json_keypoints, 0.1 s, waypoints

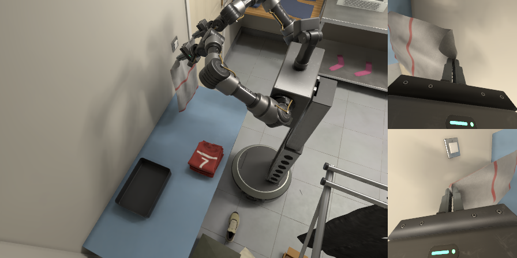R 673 -103 629, 79 0 -61, -61 0 -79, 5. L 673 103 629, 79 -1 -62, 62 -1 79, 4. Base. Camera 97 987 1573, 27 -44 -85, -90 -43 -6
{"right": {"points": [578.6, -102.6, 702.4, 681.2, -103.2, 638.8, 665.6, -103.2, 618.7]}, "left": {"points": [579.0, 103.8, 702.6, 680.9, 103.0, 638.1, 666.0, 103.1, 619.0]}, "base": [0.0, 0.0, 0.000]}

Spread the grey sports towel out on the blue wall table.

{"right": {"points": [580.3, -102.2, 703.5, 682.5, -102.9, 639.1, 665.6, -102.9, 618.0]}, "left": {"points": [578.5, 103.1, 702.2, 679.4, 102.2, 636.5, 667.1, 102.2, 620.7]}, "base": [-0.5, 0.0, 0.001]}
